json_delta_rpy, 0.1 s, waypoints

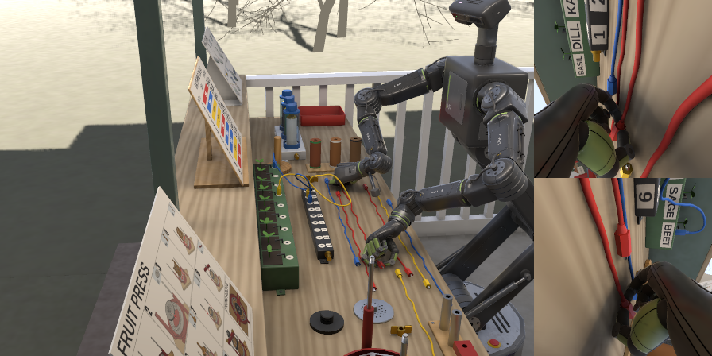R 445 -141 1, 2 -74 -67, 100 0 3, 0, tips 17 37 104, 18 61 107, 6 43 68, -10 40 61, -21 40 55. L 433 448 1, 4 74 -67, -100 4 -2, 1, tips 18 -37 104, 19 -60 106, 7 -45 63, -10 -42 57, -22 -41 51. Base. Camera 814 1810 886, -4 -92 -40, -100 5 -2

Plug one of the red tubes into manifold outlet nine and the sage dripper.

{"right": {"position": {"x": -2.1, "y": 2.9, "z": 16.5}, "rotation": {"roll": -0.2, "pitch": 0.8, "yaw": 0.2}, "thumb": {"thumb_x": 2.4, "thumb_y": 15.4, "thumb_z": -9.7}, "index": {"index_x": 4.0, "index_y": -18.7, "index_z": -11.2}, "middle": {"middle_x": 0.0, "middle_y": 0.0, "middle_z": -3.9}, "ring": {"ring_x": 0.0, "ring_y": 1.0, "ring_z": -3.9}, "little": {"little_x": -0.1, "little_y": 1.0, "little_z": -2.7}}, "left": {"position": {"x": -1.2, "y": -2.7, "z": 16.7}, "rotation": {"roll": 0.1, "pitch": 0.9, "yaw": 0.3}, "grip": 0.00, "thumb": {"thumb_x": 2.0, "thumb_y": -14.5, "thumb_z": -8.3}, "index": {"index_x": 2.2, "index_y": 16.5, "index_z": -8.8}, "middle": {"middle_x": 0.0, "middle_y": 0.4, "middle_z": 0.5}, "ring": {"ring_x": 0.1, "ring_y": -0.8, "ring_z": -0.9}, "little": {"little_x": 0.4, "little_y": 0.0, "little_z": -0.1}}, "base": {"forward": -0.3, "left": 0.3, "turn_left": 0.0}}
